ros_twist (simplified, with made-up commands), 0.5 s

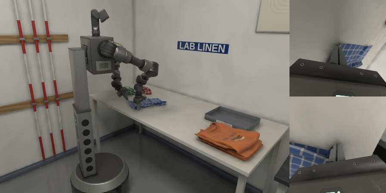R 388 -74 15, 0 0 -100, -86 -52 -1, 2. L 380 184 37, 53 -7 -85, 85 -1 53, 2. Base. Camera -388 -1642 736, 45 83 -32, 88 -47 1

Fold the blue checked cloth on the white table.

right_twist: {linear: {x: -0.012, y: -0.003, z: 0.069}, angular: {x: 0.07, y: -0.13, z: -0.45}}
right_gripper: {position: 0.000}
left_twist: {linear: {x: 0.002, y: -0.006, z: 0.052}, angular: {x: 0.00, y: 0.24, z: 0.01}}
left_gripper: {position: 0.000}
cmd_vel: {linear: {x: 0.000, y: 0.000}, angular: {z: 0.000}}
